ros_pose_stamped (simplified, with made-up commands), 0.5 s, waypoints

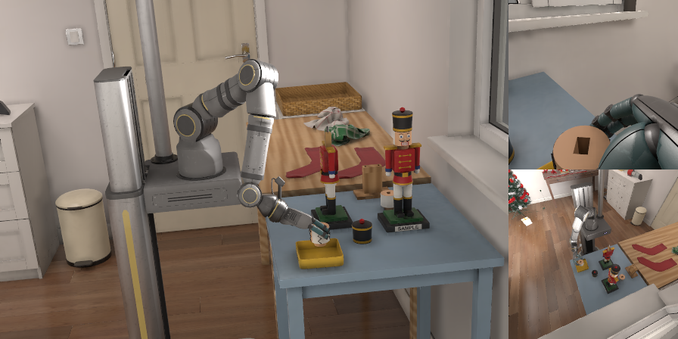R 369 -244 87, 60 42 -68, 56 -83 -2, 46, tips 13 9 105, 18 68 105, 4 68 105. Base. Camera 139 -1852 822, 4 95 -32, 99 -7 -8
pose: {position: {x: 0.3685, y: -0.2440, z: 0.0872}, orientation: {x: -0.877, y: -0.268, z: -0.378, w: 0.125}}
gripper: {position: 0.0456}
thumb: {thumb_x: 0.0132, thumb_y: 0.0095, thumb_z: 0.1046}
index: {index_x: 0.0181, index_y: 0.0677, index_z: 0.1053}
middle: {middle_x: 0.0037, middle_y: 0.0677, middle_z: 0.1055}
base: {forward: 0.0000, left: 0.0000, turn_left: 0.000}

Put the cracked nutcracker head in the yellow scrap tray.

pose: {position: {x: 0.3694, y: -0.2437, z: 0.0490}, orientation: {x: -0.878, y: -0.266, z: -0.376, w: 0.128}}
gripper: {position: 0.0308}
thumb: {thumb_x: 0.0147, thumb_y: 0.0331, thumb_z: 0.1004}
index: {index_x: 0.0177, index_y: 0.0532, index_z: 0.1031}
middle: {middle_x: 0.0040, middle_y: 0.0594, middle_z: 0.1040}
base: {forward: 0.0000, left: 0.0001, turn_left: 0.000}
